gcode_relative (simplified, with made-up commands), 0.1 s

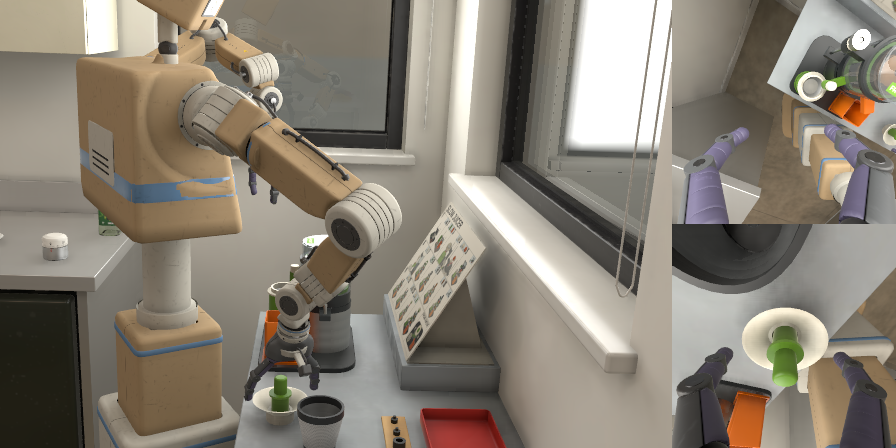R 152 -244 826, 4 34 -94, -99 12 0, 119, tips 0 -68 146, 0 67 147. L 328 232 1105, -1 0 -100, 4 -100 0, 88, tips 0 56 146, 0 -49 146. Base. Camera -460 -1454 1525, 49 83 -26, 86 -50 4

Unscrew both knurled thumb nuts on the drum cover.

T1 G91 G1 X4.4 Y4.3 Z12.7 A-0.9 B0.4 C-3.2 S104.0
T1 M100 (thumb) 0.0 6.8 0.0
T1 M100 (index) 0.0 -5.5 -0.1
T2 G91 G1 X6.4 Y-6.8 Z-1.8 A-0.1 B0.1 C0.7 S70.7
T2 M100 (thumb) 0.0 -2.7 0.0
T2 M100 (index) 0.0 3.3 0.0
